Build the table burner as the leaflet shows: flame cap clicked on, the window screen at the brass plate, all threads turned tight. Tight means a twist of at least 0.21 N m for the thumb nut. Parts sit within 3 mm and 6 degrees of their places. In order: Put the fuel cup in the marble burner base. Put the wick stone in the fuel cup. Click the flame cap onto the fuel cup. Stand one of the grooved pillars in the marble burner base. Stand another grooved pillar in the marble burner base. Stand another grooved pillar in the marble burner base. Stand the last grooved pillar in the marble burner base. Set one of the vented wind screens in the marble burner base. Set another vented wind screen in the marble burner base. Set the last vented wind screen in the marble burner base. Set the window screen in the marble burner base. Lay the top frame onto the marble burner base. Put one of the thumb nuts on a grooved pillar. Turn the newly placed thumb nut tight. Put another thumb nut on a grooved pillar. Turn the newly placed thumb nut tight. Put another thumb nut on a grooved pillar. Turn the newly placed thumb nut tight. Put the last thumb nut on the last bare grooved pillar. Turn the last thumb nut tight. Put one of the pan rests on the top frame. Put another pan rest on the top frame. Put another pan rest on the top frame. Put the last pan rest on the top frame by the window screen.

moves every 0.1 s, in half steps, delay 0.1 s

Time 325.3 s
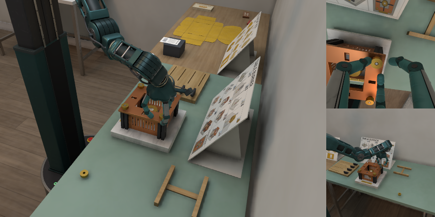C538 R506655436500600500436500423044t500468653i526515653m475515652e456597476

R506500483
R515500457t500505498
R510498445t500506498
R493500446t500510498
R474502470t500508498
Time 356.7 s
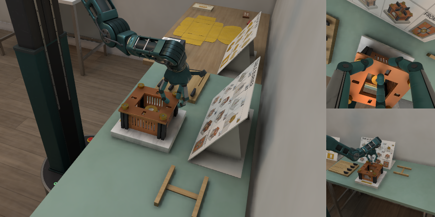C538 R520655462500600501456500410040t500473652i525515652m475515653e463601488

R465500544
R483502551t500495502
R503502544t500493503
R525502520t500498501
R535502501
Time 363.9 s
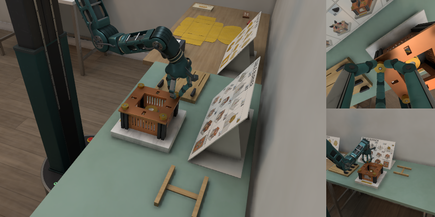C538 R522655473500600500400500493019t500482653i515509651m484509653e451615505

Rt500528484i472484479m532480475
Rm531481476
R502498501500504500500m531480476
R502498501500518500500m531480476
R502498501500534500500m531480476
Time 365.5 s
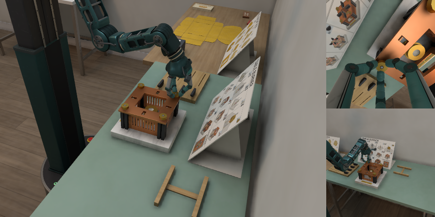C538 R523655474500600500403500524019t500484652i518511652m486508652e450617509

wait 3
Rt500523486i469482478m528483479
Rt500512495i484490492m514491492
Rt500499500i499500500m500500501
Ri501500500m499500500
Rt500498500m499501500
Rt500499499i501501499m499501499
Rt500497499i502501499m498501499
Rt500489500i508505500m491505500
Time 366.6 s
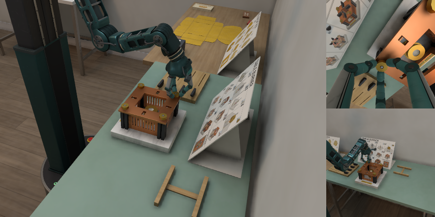C538 R523655474500600500403500524024t500481653i520512652m484509652e450617509

Rm490506500
Ri505503501m493504501
Rt500498500i500500501
Ri498499500
hold
hold
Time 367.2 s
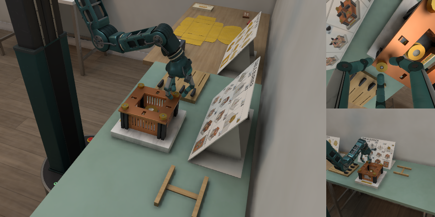C538 R523655474500600500403500524043t500470652i526515653m475515653e450617509

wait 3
R498498499500502500500
R495498497
R495500497500492500500
R498500499498474499500
R500498500500456500500
R500500500500440500500
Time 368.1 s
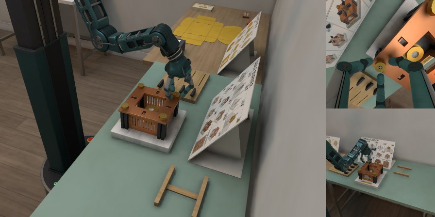C538 R522655474500600500401500516042t500470652i526515652m475515653e450617508

R501500498500430500500
R501500498500424500500
R500500500500424500500
R500500500500426500500
R500498500500436500500
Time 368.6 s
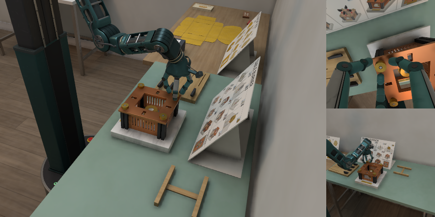C538 R522655474500600499411500454042t500470652i526515652m475515653e453613502

R501498498502448501500
R501500498502468501500
R500500500500486500500m501499500
Rt500505500i496498500m505497500
hold
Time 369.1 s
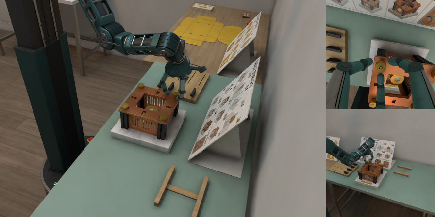C538 R522655474500600500436500423042t500470652i526515652m475514653e458610498

Rt500505500i496498500m505497500
Rt500505500i496497500m505497500
Rt500505500i496498500m505497500
Rt500505500i496497500m505497500
Rt500505500i496497500m505497499
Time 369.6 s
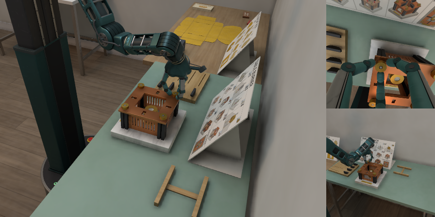C538 R522655474500600500436500423027t500478652i520512653m482510653e458610498

Rt500501500i495497500m501500499
Rt500506497i492496496m509495495
Rt500516492i480489488m521488487
Rt500519490i477487485m526485484
Rm524486485
hold
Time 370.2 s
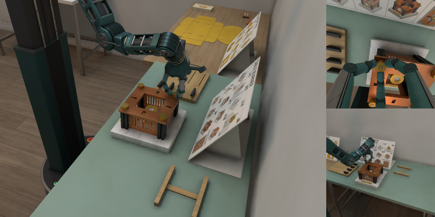C538 R522655474500600500436500423020t500481652i517510652m485509652e458610498

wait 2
R502498501500522500500
R502498501500542500500
R502498501500552500500t500520490i478487486m525485484
R503498499501550498500t500522488i474485483m527484482
R501498498501532498500t500524486i471483479m529483479
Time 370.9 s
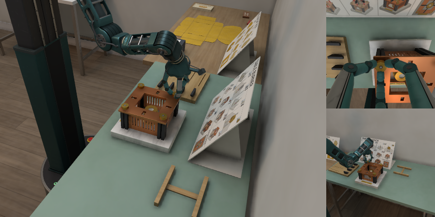C538 R522655474500600500419500441020t500482652i517510652m485508652e455612500

R500498496498512499500i468481477m530482478
Ri468481476
Ri468481477
R500498496500506500500
R500498496500522500500
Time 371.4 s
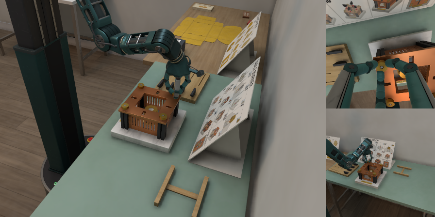C538 R522655474500600500412500452019t500483651i518510652m486508652e454613502

R499498494500538500500
R499498494500548500500
R498500496500548500500
R498498496498532499500
R496500495
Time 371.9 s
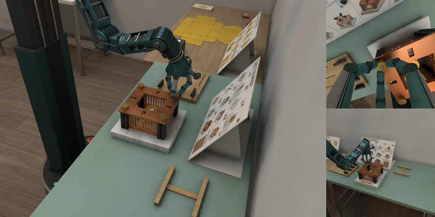C538 R523655474500600500402500480020t500483651i519511652m486508652e451615505

hold
R496500500m533482476
R496500500500506500500
R496500500500520500500
R496500500499538502500
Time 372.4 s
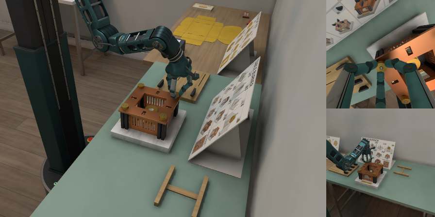C538 R523655474501600500401501486020t500484651i517510652m484509653e451616505

R496500502499548502500
R496500502500546500500
R500500500500530500500i471484478m533483476
Ri472484479m531483477
hold
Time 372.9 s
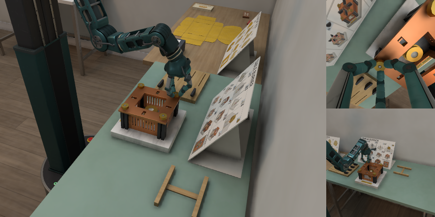C538 R522655474500600500402500519019t500480652i515509651m486508652e450617508

hold
R501502498500500500500
hold
Rt500527485i473484480m529483477
hold
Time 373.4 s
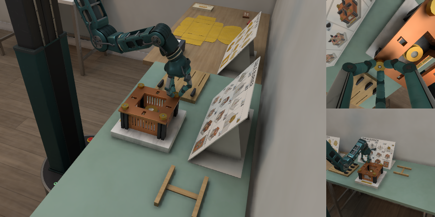C538 R522655474500600500402500519019t500480652i515509651m486508652e449617508

Rt500517492i483490490m519489488
Rt500503499i497498499m504498499
Rt500499500i501500500m499500500
Rt500499500i501501500m499501500
R503502499t500498499i501501499m499501499
Ri502501499m499501499
Rt500495500i505503500m494503499
Rt500497500i506503501m493504499
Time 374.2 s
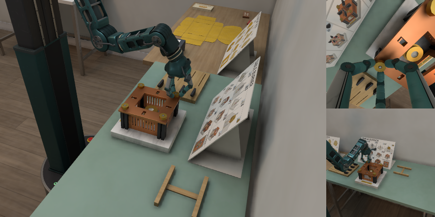C538 R522655474500600500402500519026t500477652i518510651m482510653e450617508

Rt500498501i504502502m494503500
Rm498501500
R499490502
R499468506500494500500t500507498i492496497m508495497
R494458525500478500500t500502500i499499500m502499501
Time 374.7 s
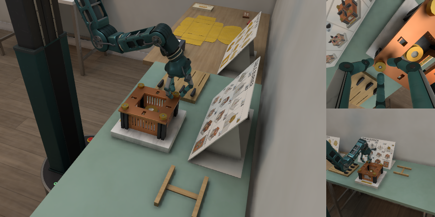C538 R522654474500600500402500520036t500473653i523513653m477513652e450617508

R484474563500452500500t500506498i493496497m505497498
R476498591500432500500t500498501i503502502m498501502
R477516598500416500500i502501501m498501501
R478526592502410501500i504502502
R479530586502408501500
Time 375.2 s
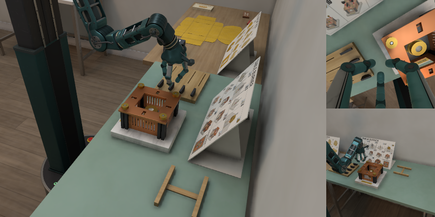C538 R518650491501600499404500472029t500477652i520511652m480512652e446619513

R482530583502408501500
R481530580502408501500
R481528584502408501500
R478530592502408501500
R479536591502414501500
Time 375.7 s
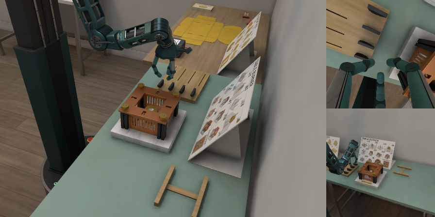C538 R512658513500600499458500409032t500476653i521512653m479512652e445620518

R481548580502430501500
R486552557502452501500
R492546528502476501500
R499534506
hold
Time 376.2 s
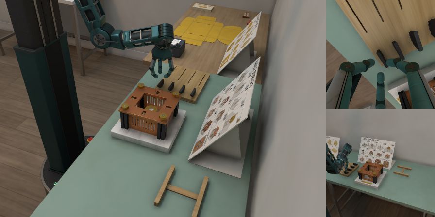C538 R508669531500600500512500401032t500476653i521512653m479512652e445620523

R500504500500500500500
R500500500
hold
R500502500
R498508499
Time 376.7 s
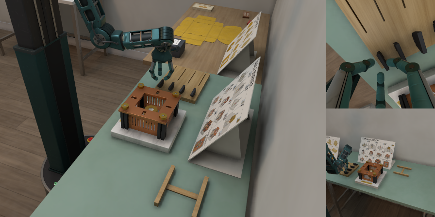C538 R508672531500600500512500401032t500476653i521512653m479512652e445620523

R497516501
R497522501
R497524501
R498526499
R498526499
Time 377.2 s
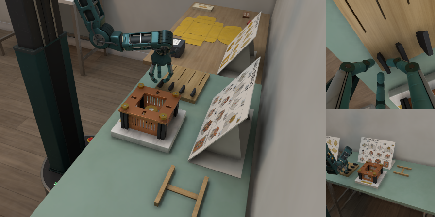C538 R507676531500600500512500401032t500476653i521512653m479512652e444621523

R501520498
R500514500
hold
R500502500
Rt500502500i498499500m501499500
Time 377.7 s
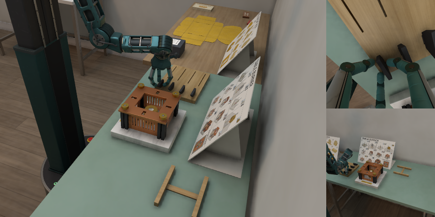C538 R507681531500600500512500401032t500476653i521512653m479512652e444621523

Rt500505500i495497500m504497500
Rt500505500
Rt500505500i495497500m504497500
Rt500505500i495497500m505497500
Rt500505500i495497500
Rt500505500i500500499m505497500
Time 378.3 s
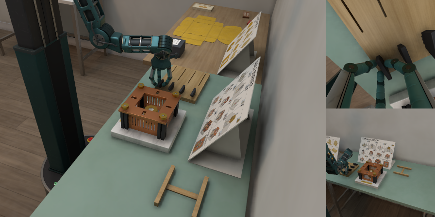C538 R507681530500600500512500401020t500482653i516509653m484510653e444621523

Rt500505500m505497500
Rt500506500m505497500
Rt500501500m505497500
Rm505497500
Rm506497499
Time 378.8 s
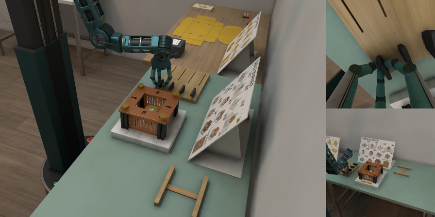C538 R507681531500600500512500401011t500489653i517510653m490506653e444621523

Rt500504499i497498499m504498498
Rt500511495i488493494m512493492
Rt500518491i479488488m520489485
Rt500518489i476486484m522487482
hold
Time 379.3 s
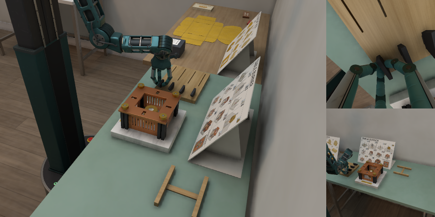C538 R507681531500600500512500401005t500492651i516509652m494503652e444621523

hold
Ri477487485
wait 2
R500496500
R500494500
R500490500
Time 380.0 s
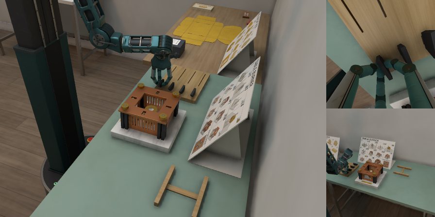C538 R507680531500600500512500401004t500493651i515509652m495503651e444621523

R500484500
R500472500
R500460500
R500458500
R500462500
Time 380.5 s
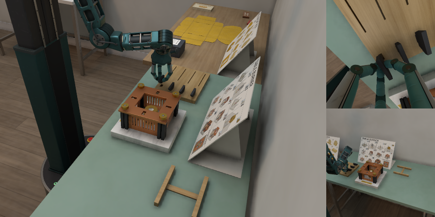C538 R507673531500600500512500401004t500493651i515509652m495503651e444621523

R499476502500498500500
hold
hold
hold
R507494485497488482500
R511488471494474464500
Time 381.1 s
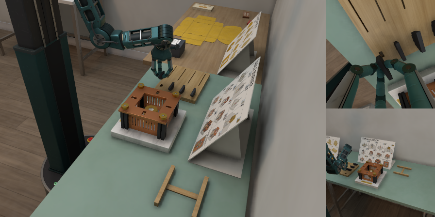C538 R507670531500600500513500401004t500493651i515509652m495503651e445621523

R514480459489460449500
R517470449480452441500
R521462443469446441500
R526460436460442447500
R529462431451438458500
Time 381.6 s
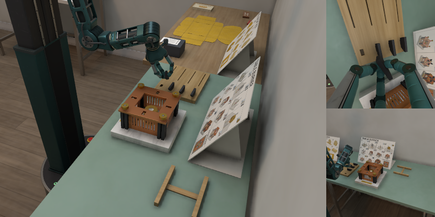C538 R513663519546589495543473414004t500493651i515509652m495503651e432624523

R531464427443438467500
R529466426438438478500
R525464429437436487500
R517462435439434495500
R508458441440432503500
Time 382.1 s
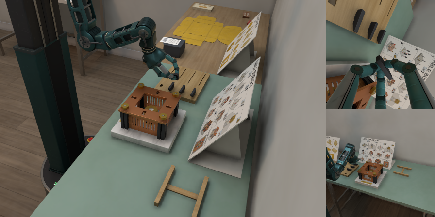C538 R520654502571570491563431465004t500493651i515509652m495503651e433624521

R497458444443430509500
R486458442447428514500
R473464434450428523500
R463472423456430534500
R454482415462430542500
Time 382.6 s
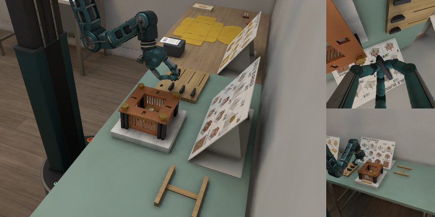C538 R519642484567574504562441552004t500493651i515509652m495503651e439622516

R448492409468430548500
R446500405469430549500
R444508409473428547500
R445516419477428545500
R449522431480430539500
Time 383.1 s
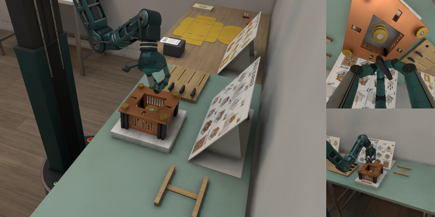C538 R504641460525596510527483595004t500493651i515509652m495503651e448616504

R462526448484444530500
R476528464487460520500
R487532483494478510500
R496532495498492503500
R500520500
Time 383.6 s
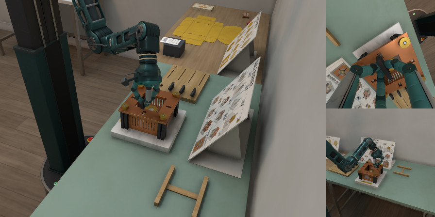C538 R494649447497600503485497599004t500493651i515509652m495503651e447616502

hold
hold
R501500503
R502504501498500499500
R503508499
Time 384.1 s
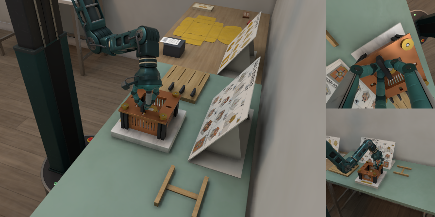C538 R494651447497600503485497599004t500493651i515509652m495503651e446617503

R503510499
R502510501
R500512500
R500512500
R500510500
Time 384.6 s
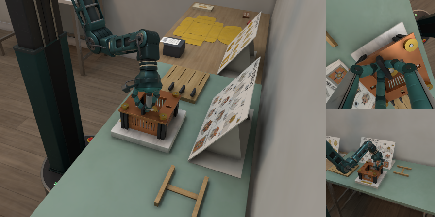C538 R494655446497600502484498599004t500493651i515509652m495503651e445617503

hold
R500502500m521488484
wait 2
Rt500513492i479488487m519489486
Rt500503496i487493493m508496493
Rt500490501i498499499m493504500
Rt500485502i503502501m487508502
Rt500486503i504502501m485508502
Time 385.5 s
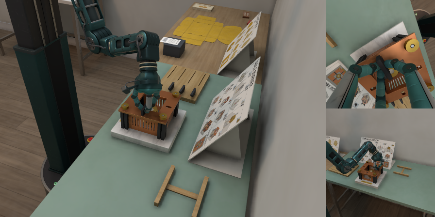C538 R494655446497600502484498599006t500491650i516509652m494504650e445617503

Ri504502501m487508502
Rt500498500m495503500
Ri501500500m499500500
R500490500t500497500i502501500m499500500
R500470500t500497500
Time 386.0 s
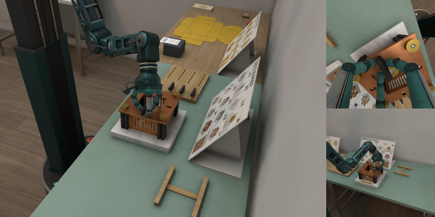C538 R494656446497600502485498599029t500478652i520511653m479512652e445617504

R509456512
R523456538
R539470566500500500500
R549488587
R555504600500502500500
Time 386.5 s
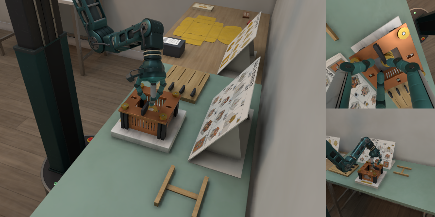C538 R499647454498600502485498599033t500475652i521512653m478513653e449616505

R558508604
R557510601
R558508600499502497500
R556510599
R558508600
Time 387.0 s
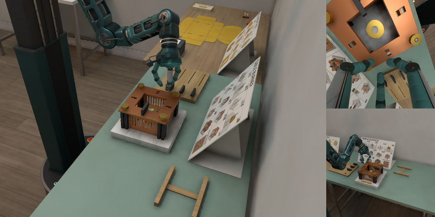C538 R514648481499600500486499599033t500475652i521512653m478513653e454616516

R558512600
R556520599
R554532595501502498500
R552548587
R541562570
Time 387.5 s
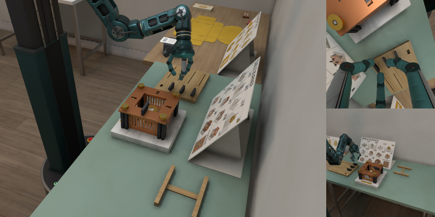C538 R529653508499600500487500599033t500475652i521512653m478513653e463612526

R525572546499500497500
R513568525
R505554508
R502532501
R501514498
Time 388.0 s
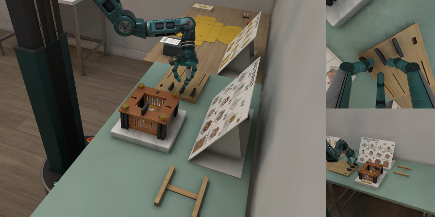C538 R536670519500600500487500599033t500475652i521512653m478513653e468609531

hold
hold
hold
R498510499
R498520496
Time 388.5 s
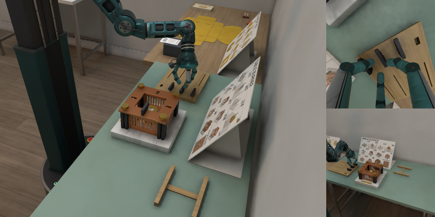C538 R536672519500600500487500599033t500475652i521512653m478513653e468609531

R499528494
R499530497500502500500
R500528500
R500524500
R500514500
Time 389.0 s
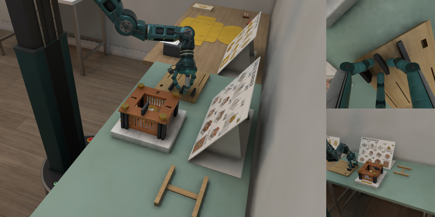C538 R536679518500600500488500599033t500475652i521512653m478513653e469608531

hold
hold
Rt500503500i497498500m503498500
Rt500505500i495497500m505497500
Rt500505500
Rt500505500i495497500m505497500
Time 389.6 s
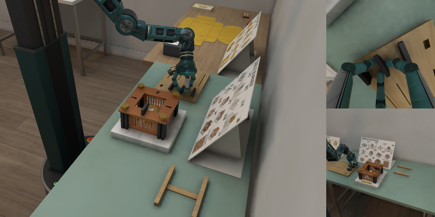C538 R536681518500600500488500599026t500479653i518511653m481511653e469608531

Rt500505500i495497500m505497500
Rt500505500i497498500m505497500
Rt500505500i500500499m505497500
Rt500505500m505497500
Rt500505500m505497500
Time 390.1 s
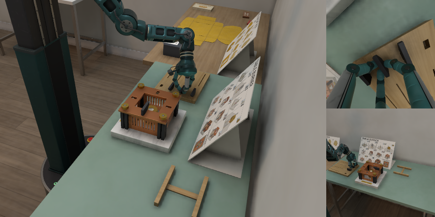C538 R535681518500600500488500599014t500486653i516509653m488507653e469608531

Rt500505500
Rt500506500m500500499
Rt500504498i493496497m506496496
Rt500510494i483490491m515491490
Rt500515489i475486484m523487484
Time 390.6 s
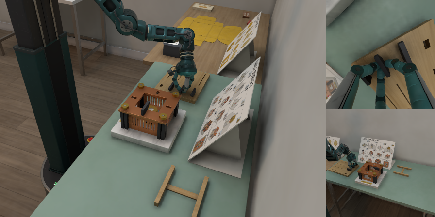C538 R536681518500600500488500599008t500491653i516509653m492505652e469608531

Rt500513491i477487485m518490487
Rt500510494i481489489m513493492
Rm513493492
Ri483490491m514492491
Ri483490490
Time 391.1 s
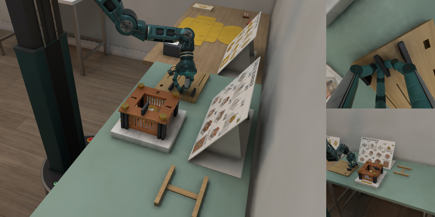C538 R536681518500600500488500599004t500493651i515509652m494503651e469608531

R500496500
R500494500
R500488500
R500482500
R500470500
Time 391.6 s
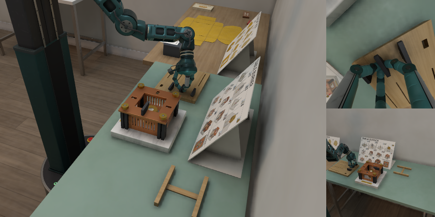C538 R536679518500600500488500599004t500493651i516509652m494503651e469608531

R500460500i481489489m515491490
R500458500t500512492i479488487m517490487
R500464500t500514491i477487485m519489485
R500478500t500515491i476486485m521488485
hold
